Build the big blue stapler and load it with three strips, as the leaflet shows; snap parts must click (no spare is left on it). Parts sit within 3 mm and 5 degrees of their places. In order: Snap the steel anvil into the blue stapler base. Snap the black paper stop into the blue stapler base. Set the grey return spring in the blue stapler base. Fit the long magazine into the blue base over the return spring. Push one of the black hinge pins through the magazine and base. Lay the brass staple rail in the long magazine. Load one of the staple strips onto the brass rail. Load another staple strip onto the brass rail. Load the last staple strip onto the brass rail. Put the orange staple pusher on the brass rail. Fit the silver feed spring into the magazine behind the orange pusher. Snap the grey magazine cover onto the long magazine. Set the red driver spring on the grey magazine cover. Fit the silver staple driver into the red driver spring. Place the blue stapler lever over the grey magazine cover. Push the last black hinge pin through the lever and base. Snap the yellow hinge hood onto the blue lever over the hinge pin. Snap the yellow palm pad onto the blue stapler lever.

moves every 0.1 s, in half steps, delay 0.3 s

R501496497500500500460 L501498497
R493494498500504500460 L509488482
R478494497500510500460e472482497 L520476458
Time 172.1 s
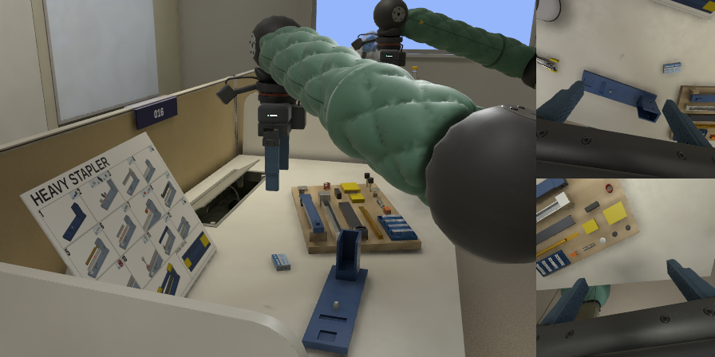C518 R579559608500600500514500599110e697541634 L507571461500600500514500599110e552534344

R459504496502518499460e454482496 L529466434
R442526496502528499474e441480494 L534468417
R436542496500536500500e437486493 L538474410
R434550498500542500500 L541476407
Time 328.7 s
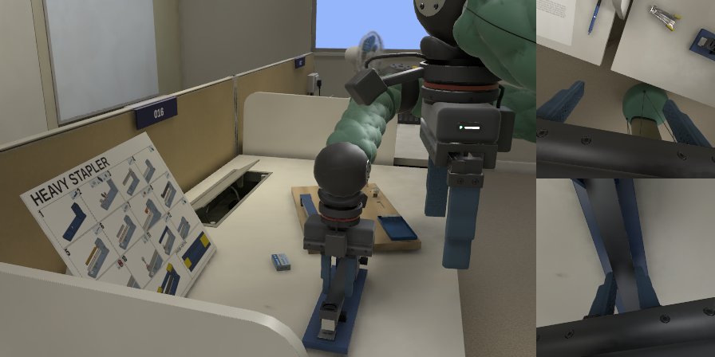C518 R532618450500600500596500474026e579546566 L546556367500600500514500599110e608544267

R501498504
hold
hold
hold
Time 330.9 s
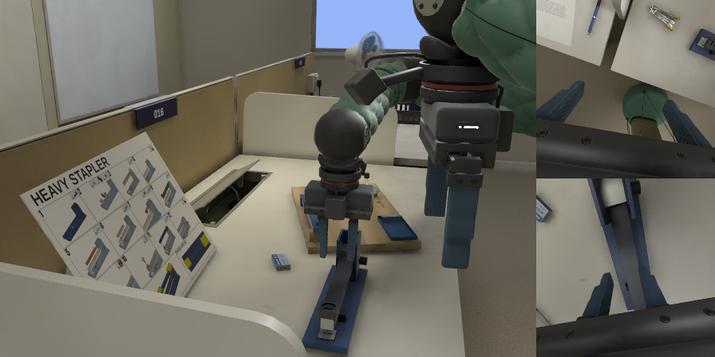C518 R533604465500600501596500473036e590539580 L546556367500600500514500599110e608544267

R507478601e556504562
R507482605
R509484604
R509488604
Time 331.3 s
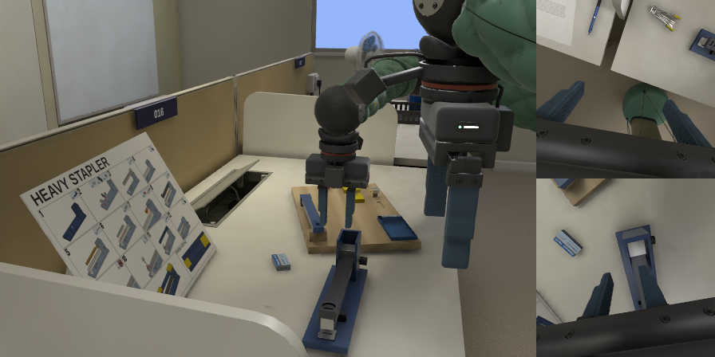C518 R534599486501600500596499474036e603539595 L546556367500600500514500599110e609544267

R507488601
R507490601e557510545
R506492603499500498500e558512544
R507494607e557514540
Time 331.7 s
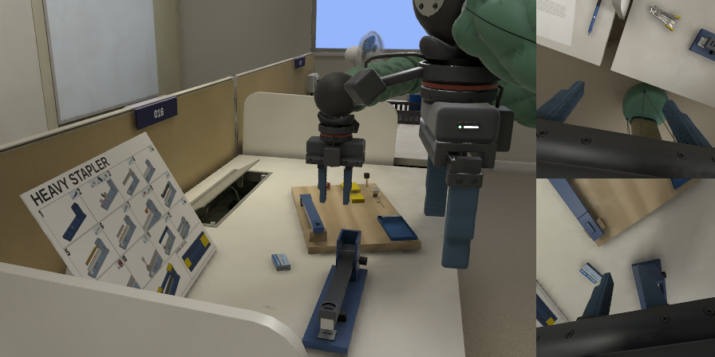C518 R536596509501600500596499474036e617541608 L546556367500600500514500599110e609544267

R507496607e557518538
R508498603e553516533
R508500603e549514528
R508500603
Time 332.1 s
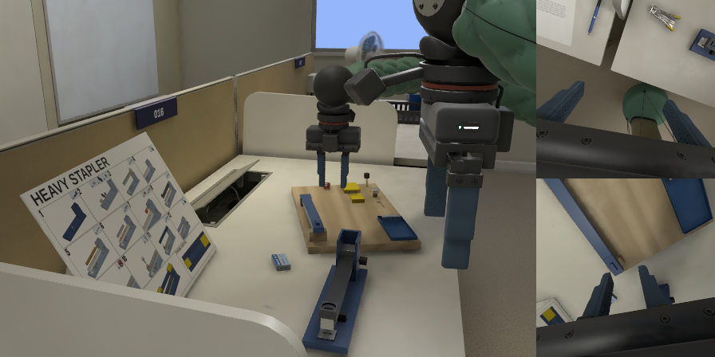C518 R537595531502600500596498474036e631544618 L546556367500600500514500599110e609544267

R507502605
R507504605499502498500
R507506601
R507508601e537512516
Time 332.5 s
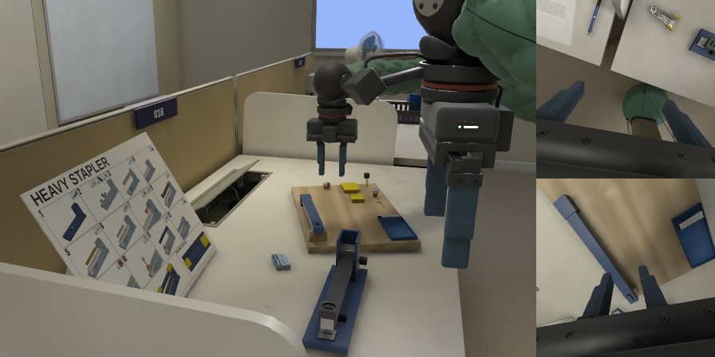C518 R538595550502600500596498474036e641546623 L546556367500600500514500599110e609544267

R507510599e536506514
R507512601
R507516601
R507522601
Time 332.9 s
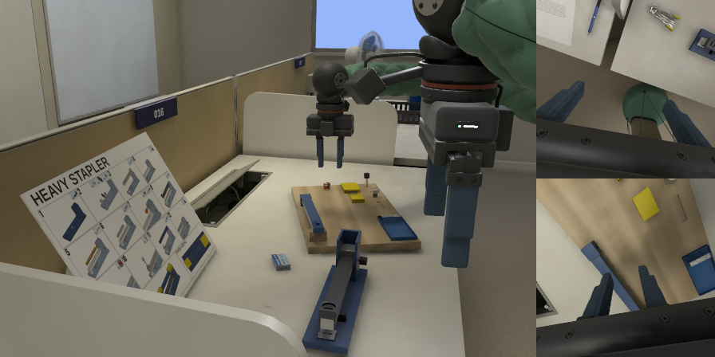C518 R540597573503600499596497473036e652550628 L546556367500600500514500599110e609544267

R507528594
R506534584
R506538570
R503538543e500504500
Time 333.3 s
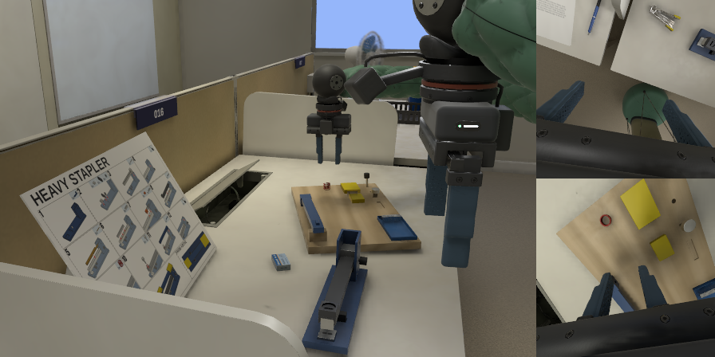C518 R541602597503600499596497473036e662554632 L546555367500600500514500599110e609544267

R503534522e489502497
R502516506
R503502501500500500500
hold
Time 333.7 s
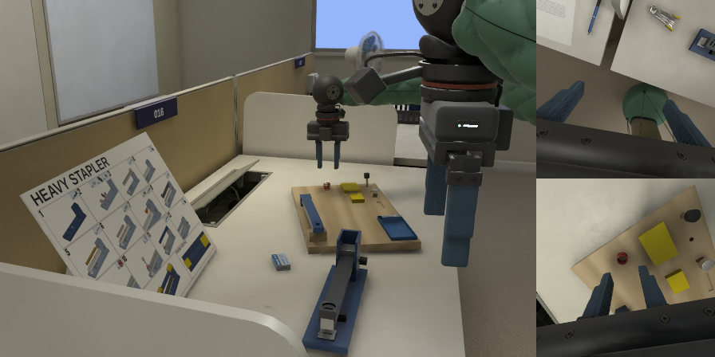C518 R542610609503600499596497473036e665556632 L546555367500600500514500599110e609544267

hold
hold
hold
R501496496
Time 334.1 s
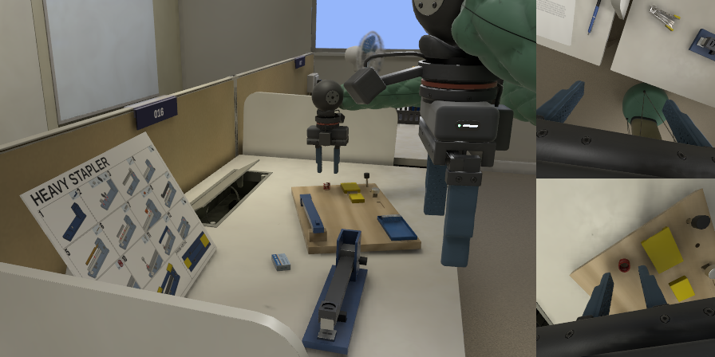C518 R542612611503600499596497473036e666556632 L546555367500600500514500599110e609545267

R500496494
hold
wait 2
R501512497503498501500
R501526497
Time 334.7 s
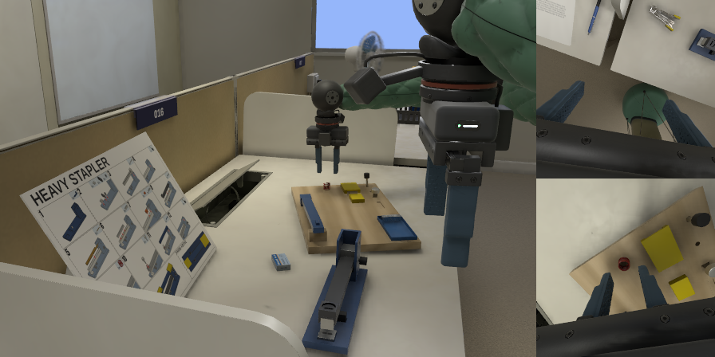C518 R542612610503600499596497473036e665556632 L546556367500600500514500599110e609545267

R502534499
R502530499
R501524497
R501518497501500502500
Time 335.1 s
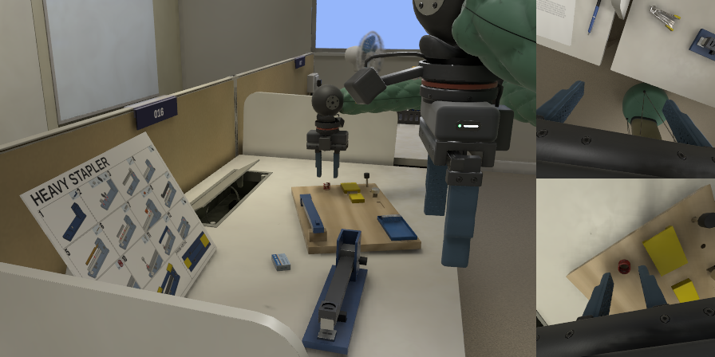C518 R542617610503600500596497474036e665558632 L546556367500600500514500599110e609545267

R501512497
R502504499
hold
R502496499500500500473
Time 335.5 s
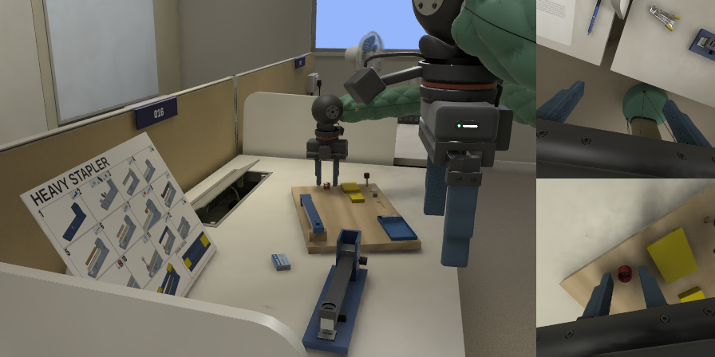C518 R542622610502600500596498474036e665559633 L546556367500600500514500599110e609545267

hold
hold
hold
hold
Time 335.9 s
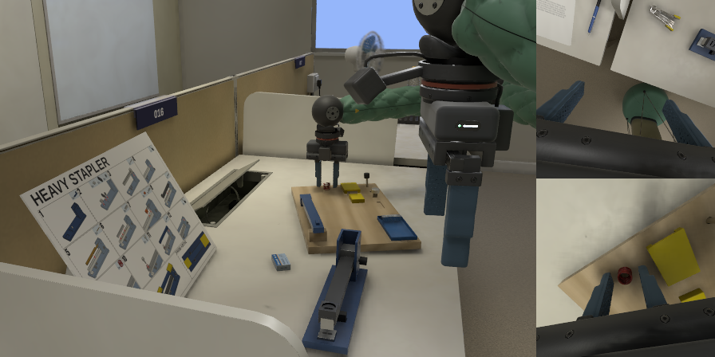C518 R542623610502600500596498474024e665559633 L546556367500600500514500599110e609545267

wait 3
R502476493
R501454485
R500440460
R496440434498500501500
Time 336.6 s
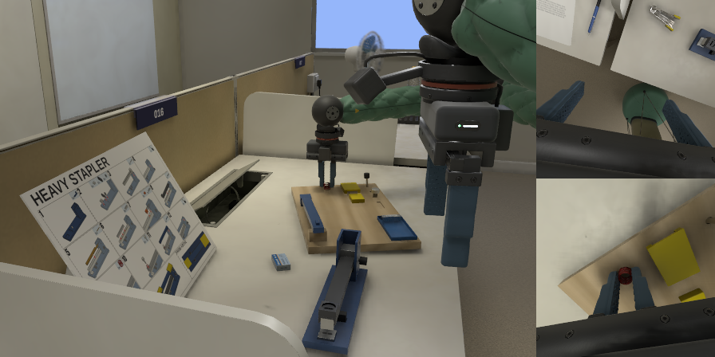C518 R542622610502600500596498474018e665559633 L546556367500600500514500599110e609545267

R495444413e463480489
R494452403498500501500e458476486
R494458397498500501500e455478485
R494466397496500501500e450484482
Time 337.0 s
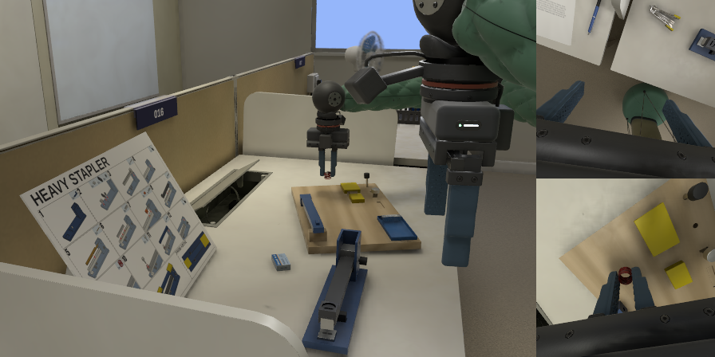C518 R541611600502600500596498474018e663557632 L546555367500600500514500599110e609545267

R494470397496500501500
R495474392496500501500
R493476393496500501500
R493476393e437486474
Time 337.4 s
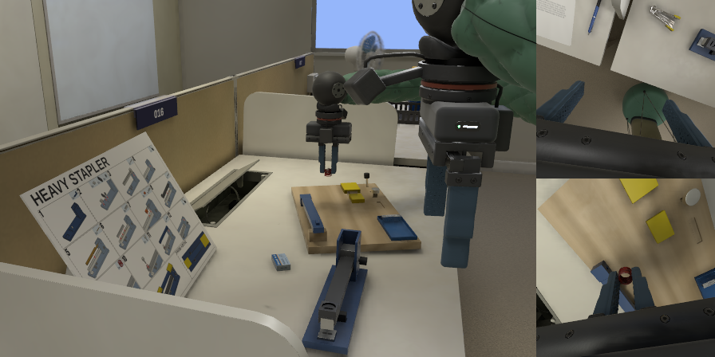C518 R539603578501600498596499474018e656552630 L546556367500600500514500599110e609545267

R495480392496500501500e436482470
R495480392496500501500e435482468
R493484395496500501500e435488467
R493482393496500501500e431484461
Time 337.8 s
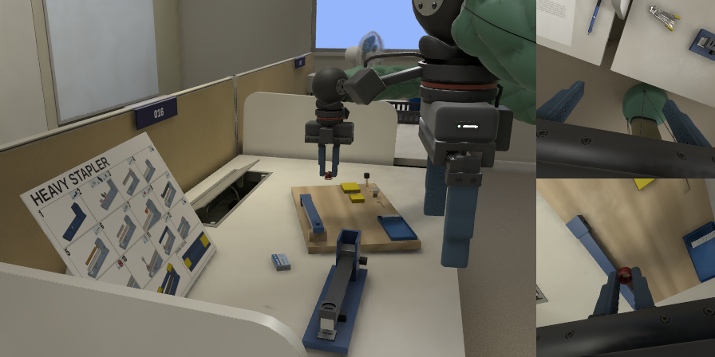C518 R537598552500600496596499474018e643548624 L546555367500600500514500599110e609544267

R494486391496500501500e430488460
R493488393496500501500e431486457
R493490393494500502500
R495488394
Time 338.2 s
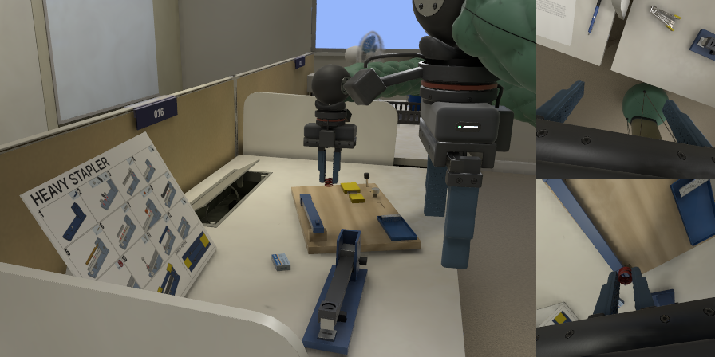C518 R535595529499600494596499474018e629544617 L546556367500600500514500599110e609544267

R495490392496500501500
R493492393497500503500e429490443
R493496395497500503500e433490442
R495496394496500501500e431494436
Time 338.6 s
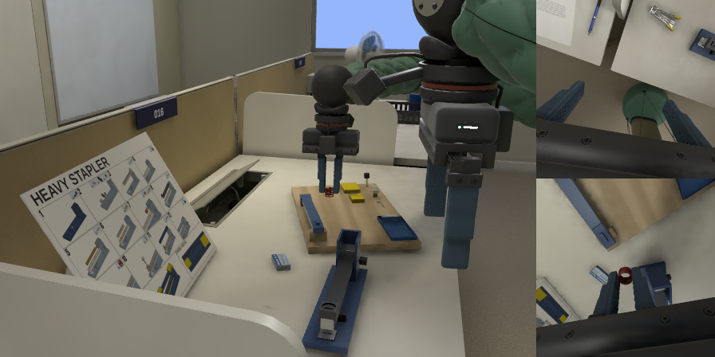C518 R533593506499600491596499474018e615541607 L546556367500600500514500599110e609544267

R495498394494500502500e432498432
R493500393e433498429
R493502393496500501500e434500427
R494504397496500501500e437500424
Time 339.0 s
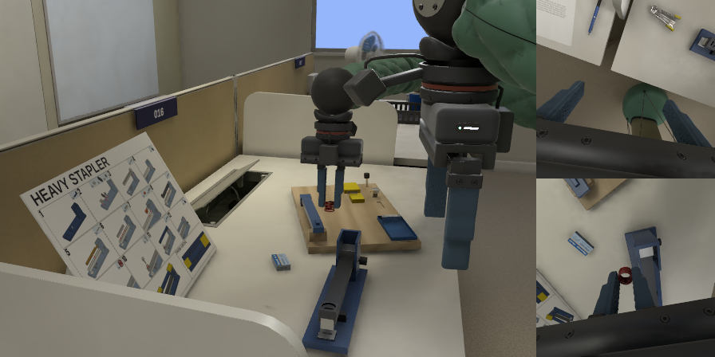C518 R531593482498599489596500474018e602538594 L546556367500600500514500599110e609544267

R496506396
R495510394497500503500
R494514397
R495520401496500501500
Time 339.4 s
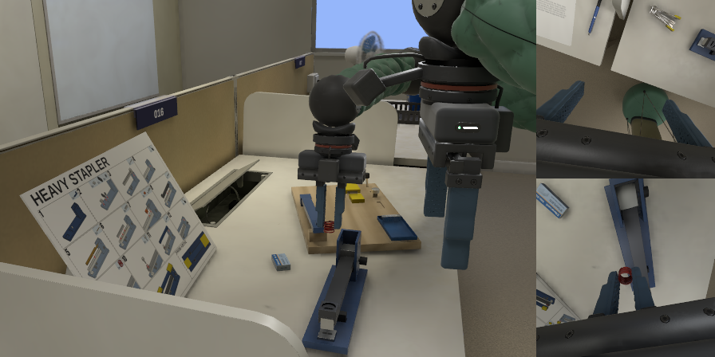C518 R529594462497599487596499474018e592537583 L546556367500600500514500599110e609544267

R496528411496500501500e454518424
R495536426e461520433
R497538453
R501536477
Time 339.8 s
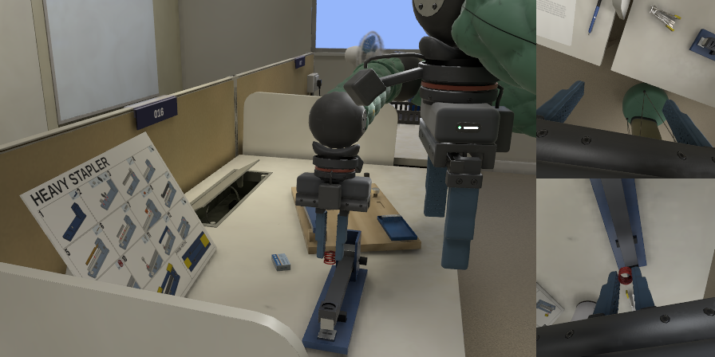C518 R527599440496599486596500474018e580538566 L546556367500600500514500599110e609544267

R502524493
R504512499498500501500
hold
hold
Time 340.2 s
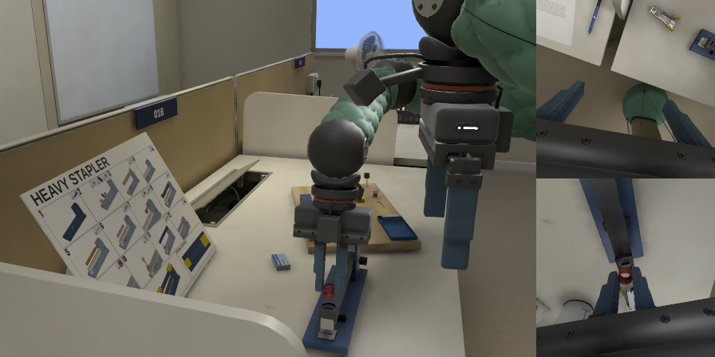C518 R526607430496599485596500473018e575542556 L546556367500600500514500599110e608544267

hold
hold
hold
hold
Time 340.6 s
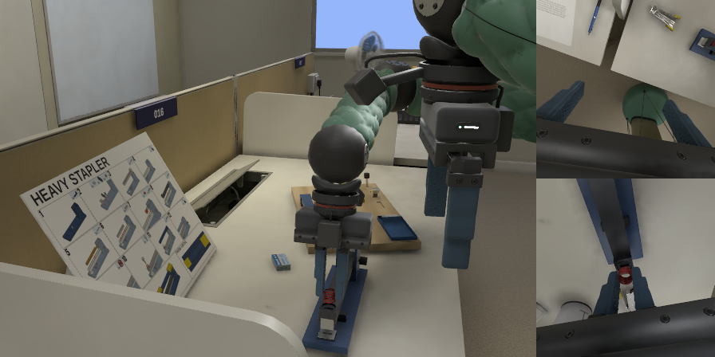C518 R527608430496599485596500473018e575543556 L546556367500600500514500599110e609544267

R501498504
R502498506
hold
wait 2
R503498501
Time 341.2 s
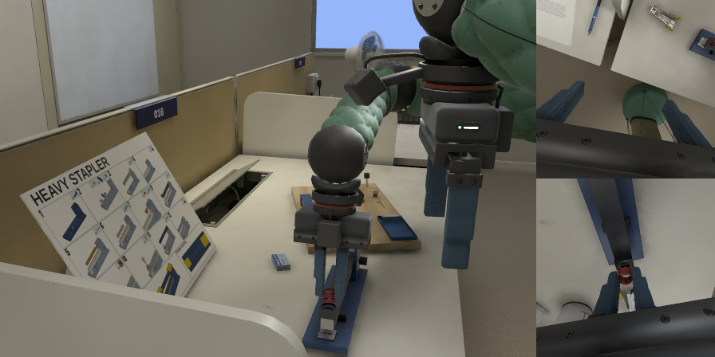C518 R527608431496599485596500473018e575543557 L546556367500600500514500599110e608544267

R503502501
R504508501
R503508501
R503506501
R503502503504500501500
R503500503510500499500
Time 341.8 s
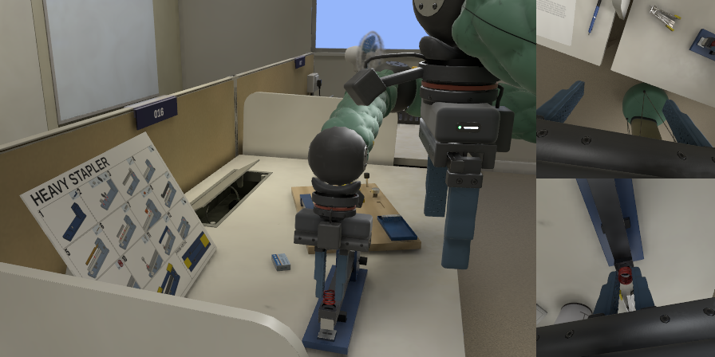C518 R527609431496599485596500473018e575544557 L546556367500600500514500599110e608544267

R501500502518500496500
R502502499523500495500
R503500501517500494500
R503498501
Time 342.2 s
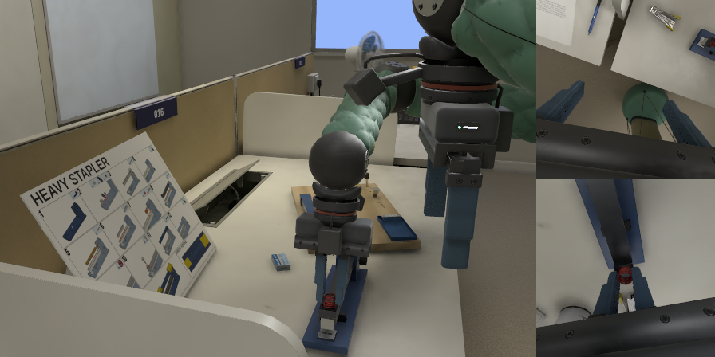C518 R527611431497599490596500473018e573542553 L546556367500600500514500599110e609544267

hold
hold
R503496501500500500514
hold
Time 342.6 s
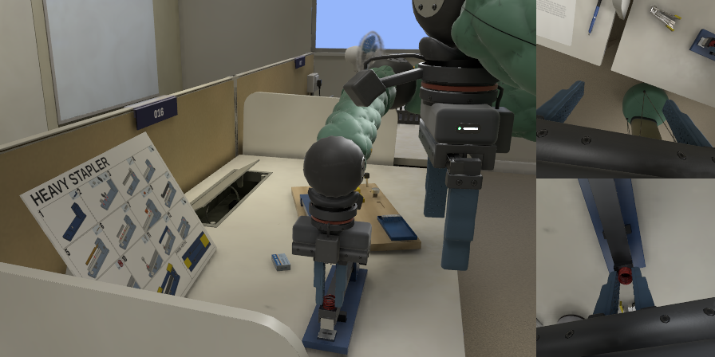C518 R527611431500600499596500474018e572540549 L546556367500600500514500599110e608544267

hold
hold
hold
hold
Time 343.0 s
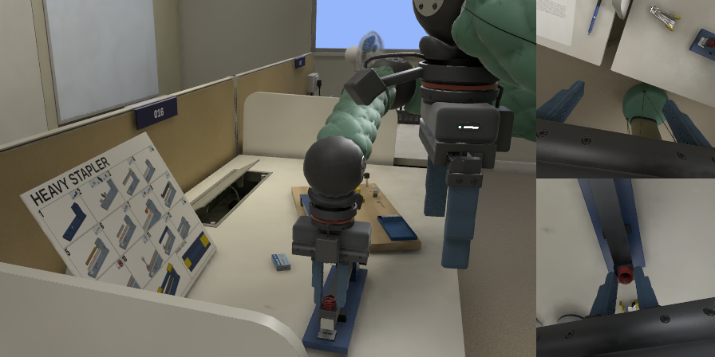C518 R527611431500600499596500474032e572540549 L546556367500600500514500599110e608544267

R505478509500500500505
R508458518500498500500
R514446544
R522448569500498500500e527478552
R526454588502496499500
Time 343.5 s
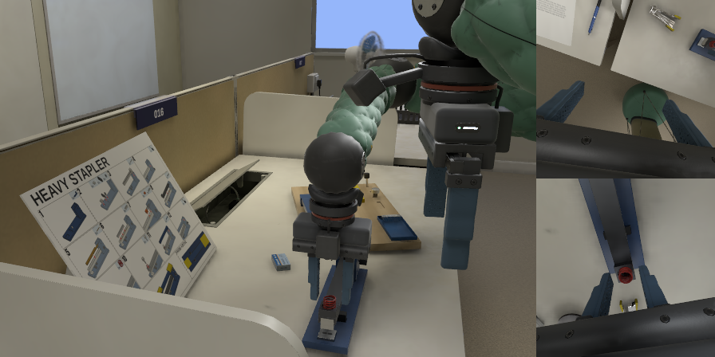C518 R527607432500600499597500474037e573538550 L546556367500600500514500599110e608544267

R528462594502494499500
R530470600501494497500
R531476601501494497500
R529480602502494499500e552498576
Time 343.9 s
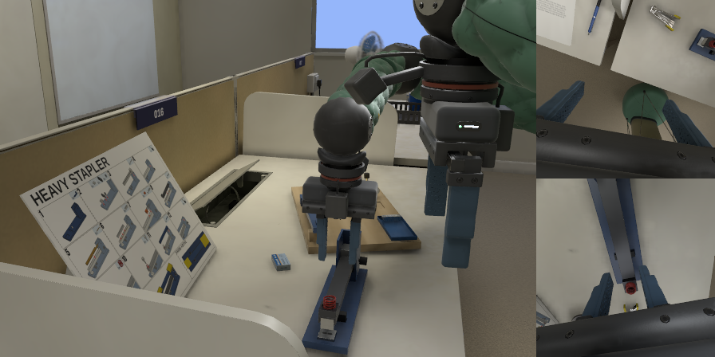C518 R532599447500600500597500476037e579533561 L546556367500600500514500599110e608544267

R529482602502494499500
R530484600502494499500
R531486603501494497500
R531488603501494497500e562512568
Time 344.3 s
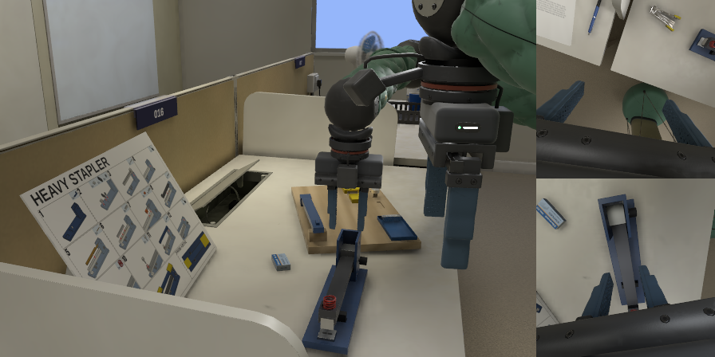C518 R538594471500600501598500481037e594532584 L546556367500600500514500599110e609544267

R529490604502494499500e566510567
R529492604502492499500e566514563
R531494603504492499500e568518560
R531496603504492499500e569522558
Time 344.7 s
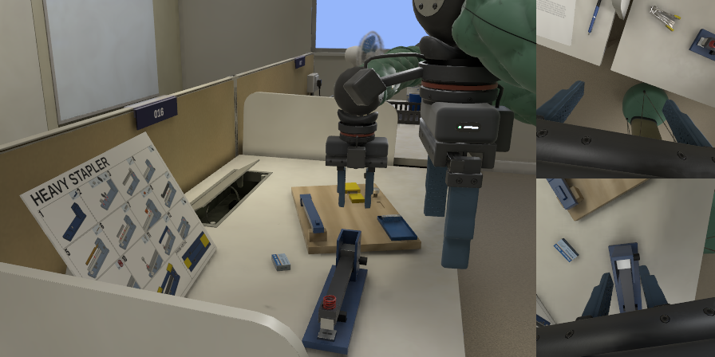C518 R545592493501600502599499486037e609534600 L546556367500600500514500599110e609544267

R529496602501494497500e570522553
R531498603501494497500e574524552
R531500603502492499500e577524549
R529500602502492499500e575522543
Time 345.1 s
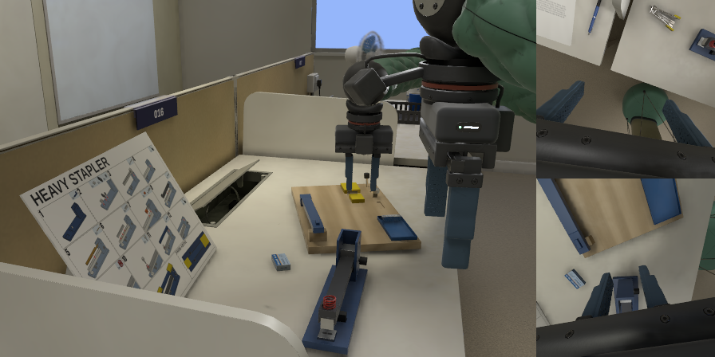C518 R551591515502600503600499491037e626538614 L546556367500600500514500599110e609544267

R529502604502494499500e579524542
R531504603502494499500
R531506603502494499500
R531508601504494499500
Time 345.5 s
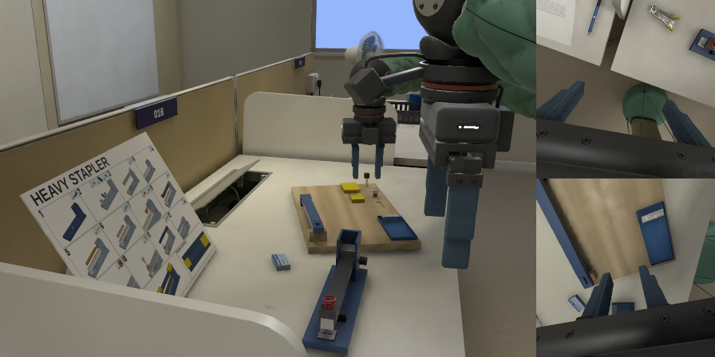C518 R557592534502600504600498496037e640542622 L546556367500600500514500599110e609544267

R528510600504494499500
R528514598501494497500e567522520
R530518600502494499500e569524518
R530522600502494499500e568526516
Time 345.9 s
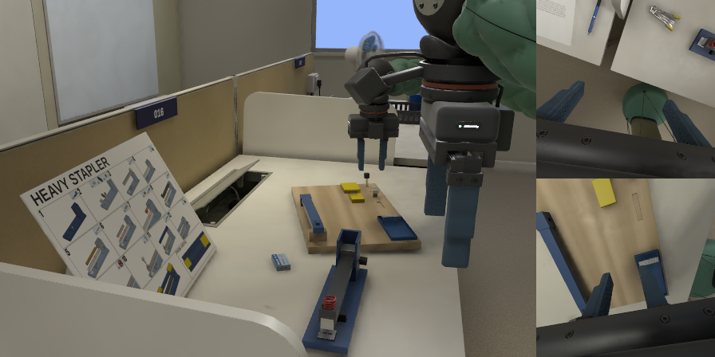C518 R563594556502600506600498501037e659548630 L546556367500600500514500599110e609544267

R528526594502496499500e561526512
R525532582502496499500e551524509
R520538567
R512540544
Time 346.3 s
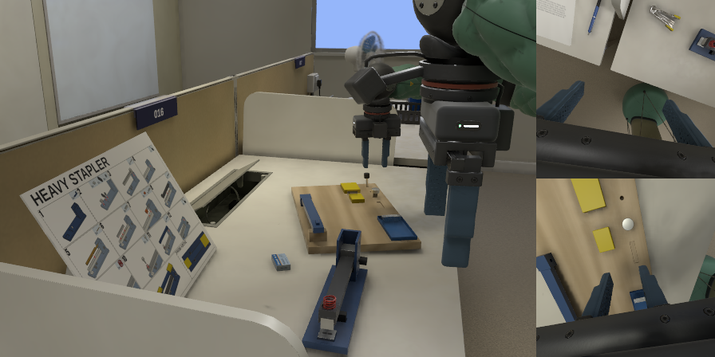C518 R569599578503600506600497505037e676554634 L546556367500600500514500599110e609544267

R507534523
R504518507
hold
R502496499500498500500
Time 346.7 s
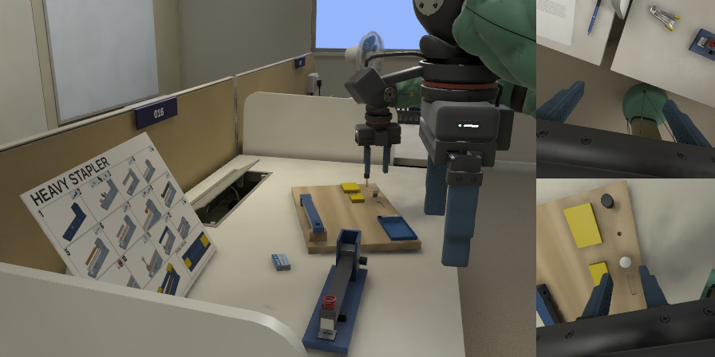C518 R573608591503600507600496507037e687559636 L546555367500600500514500599110e609544267

R502496499
hold
hold
R501496497
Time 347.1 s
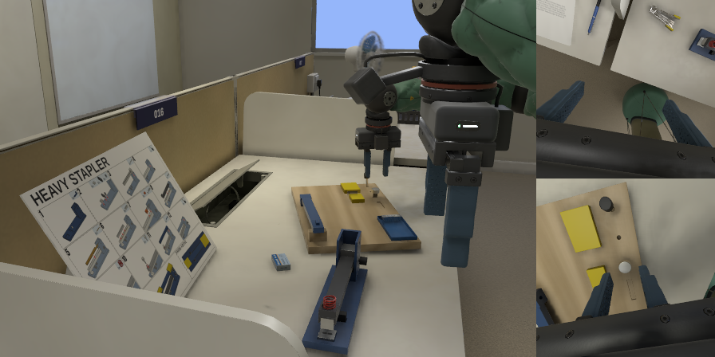C518 R573609591503600507600496508037e688559636 L546556367500600500514500599110e609544267

R501496496
R500496494
hold
hold
R501500497
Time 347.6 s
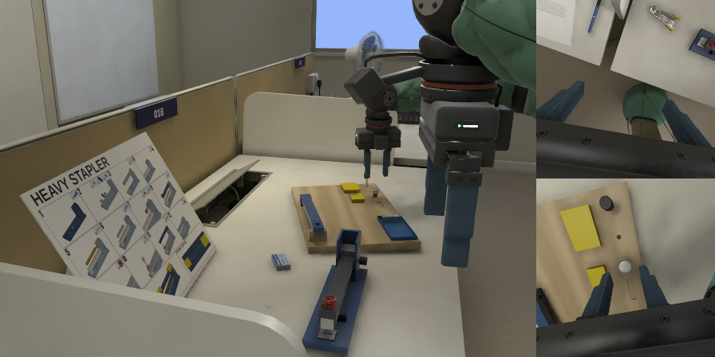C518 R573609591503600507600496508037e688559636 L546556367500600500514500599110e609544267

R501514497
R502530499502502499500
R502538499
R501534497
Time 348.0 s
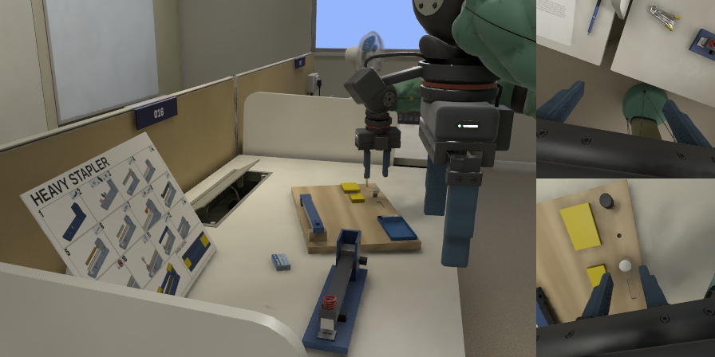C518 R573609590503600507600496508037e687559636 L546556367500600500514500599110e609544267

R502526499
R502516499
R502510499
R501506497
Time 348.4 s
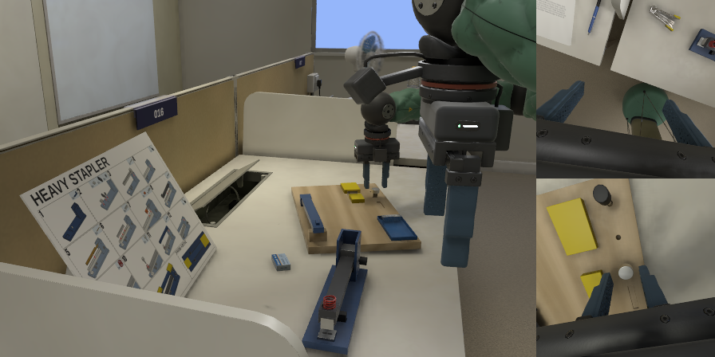C518 R573618590504600508600496507037e687561636 L546556367500600500514500599110e609544267

hold
hold
R502496499500500500463
hold
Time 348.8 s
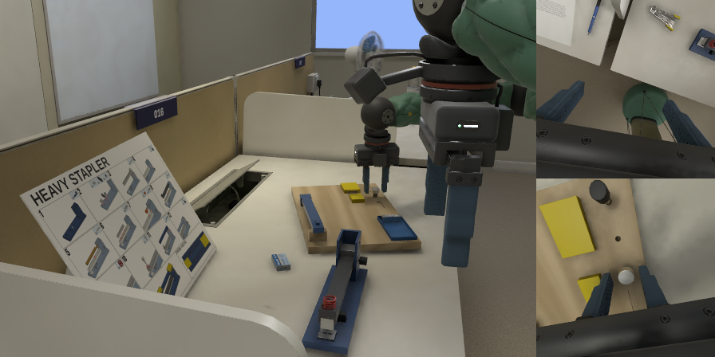C518 R573620590504600508600496507037e687561636 L546556367500600500514500599110e609544267

hold
hold
hold
hold
hold
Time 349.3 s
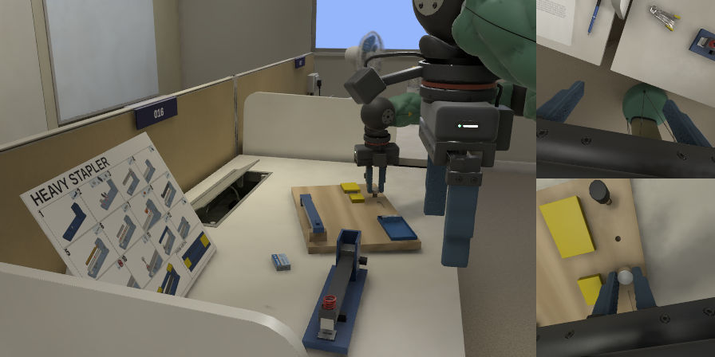C518 R573620590504600507600496507020e687561636 L546556367500600500514500599110e609544267

hold
hold
hold
R502498499
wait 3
R501474497
R499452492
R493434473e472478497
R487426452500502500500
R481430428500504500500
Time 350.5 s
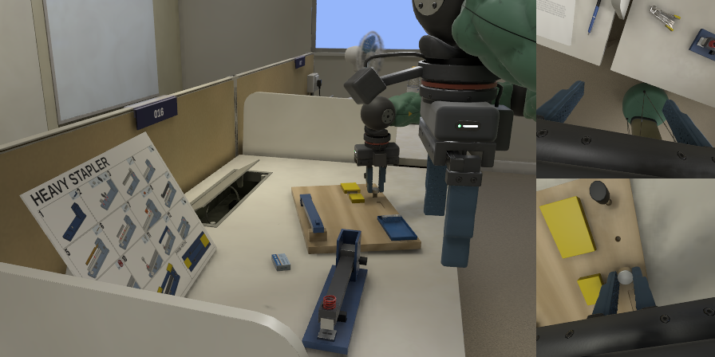C518 R573617590504600507600496507020e687561636 L546556367500600500514500599110e609544267

R477444411500506500500
R475454403
R474462401498504501500e415462479
R474468401499506503500
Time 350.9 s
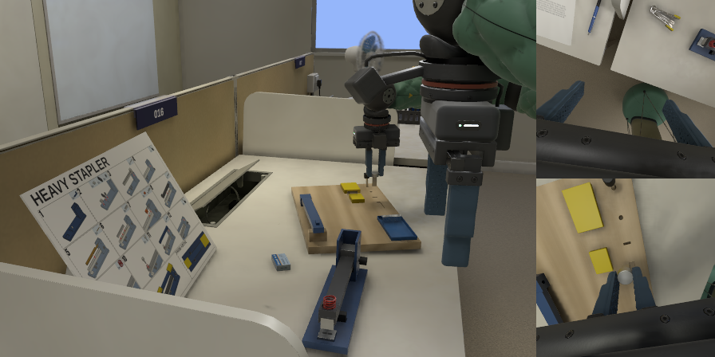C518 R569603578504600507600496505020e676555634 L546556367500600500514500599110e609544267

R473468397499506503500
R475472397498506501500
R473476397498506501500
R472478395498508501500e407470461
